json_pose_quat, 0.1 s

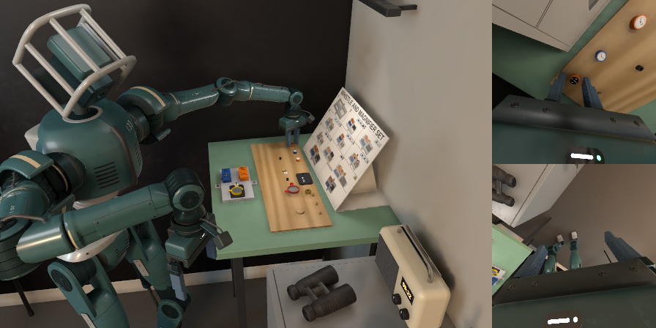R 495 -223 260, 0 0 -100, 0 -100 0, 110. L 350 741 26, 0 0 -100, -46 -89 0, 32. Base. Camera 871 -718 904, -38 75 -54, 90 43 -4
{"right": {"position": [0.495, -0.223, 0.260], "rotation": [0.000, -1.000, 0.000, 0.000], "gripper": 0.110}, "left": {"position": [0.350, 0.741, 0.026], "rotation": [0.001, -0.972, 0.235, 0.002], "gripper": 0.032}, "base": [0.000, 0.000, 0.000]}

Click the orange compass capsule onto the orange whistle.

{"left": {"position": [0.350, 0.740, 0.026], "gripper": 0.000}}
